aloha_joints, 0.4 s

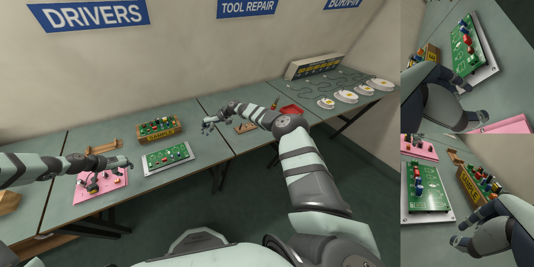R joints 98 22 39 51 -14 -58 -54, 598 -106 108, -32 30 -90, 48 87 12, 4, tips 13 27 104, 13 51 106, 6 37 62, -9 34 55. L joints 136 39 -9 110 -18 -16 -86, 453 286 72, 1 0 -100, -56 83 -1, 21, tips 12 -16 104, 13 -63 106, 5 -36 62, -8 -34 55. Torso joints 720. Base. Camera 132 -10 651, 65 -10 -75, -14 -99 0
[2.375, 0.681, -0.152, 1.920, -0.315, -0.277, -1.506, 0.26, 0.012, -0.016, 0.104, 0.013, -0.063, 0.106, 0.005, -0.036, 0.062, -0.008, -0.034, 0.055, 1.704, 0.382, 0.678, 0.887, -0.251, -1.008, -0.945, 0.05, 0.013, 0.027, 0.104, 0.013, 0.051, 0.106, 0.006, 0.037, 0.062, -0.009, 0.034, 0.055, 0.720, 0.000, 0.000, 0.000]

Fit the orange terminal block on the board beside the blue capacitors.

[2.260, 0.733, -0.237, 1.681, -0.437, -0.640, -1.793, 0.27, 0.012, -0.015, 0.104, 0.012, -0.062, 0.105, 0.005, -0.036, 0.063, -0.008, -0.034, 0.055, 1.704, 0.382, 0.678, 0.887, -0.251, -1.008, -0.946, 0.05, 0.013, 0.027, 0.104, 0.013, 0.052, 0.106, 0.006, 0.036, 0.062, -0.009, 0.034, 0.055, 0.721, 0.000, 0.000, 0.000]
